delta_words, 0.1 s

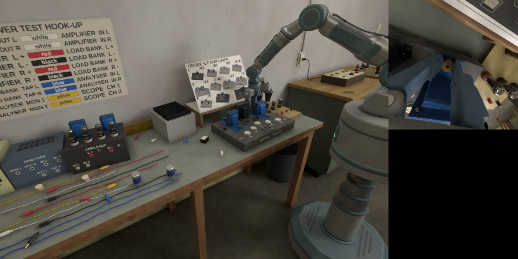R 357 534 1210, 5 100 4, 80 -7 60, 24. Base. Camera 589, -3 49 87, 100 7 0

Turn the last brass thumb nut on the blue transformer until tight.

R left 1 up 1 cw 4 close 11 B500500500
